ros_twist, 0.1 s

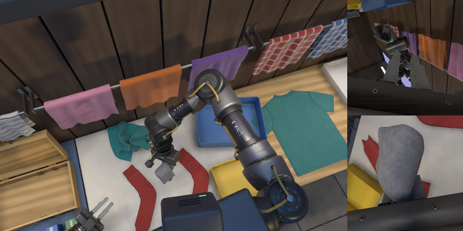R 359 -74 176, -33 -2 -94, 73 63 -27, 16. L 316 211 190, 42 -91 1, 83 39 39, 19. Camera 111 17 1284, 38 -17 -91, -39 -92 0

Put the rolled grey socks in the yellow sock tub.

right_twist: {linear: {x: -0.012, y: -0.181, z: 0.000}, angular: {x: 0.16, y: -0.11, z: 0.30}}
right_gripper: {position: 0.011}
left_twist: {linear: {x: 0.000, y: 0.000, z: 0.000}, angular: {x: 0.00, y: 0.00, z: 0.00}}
left_gripper: {position: 0.019}
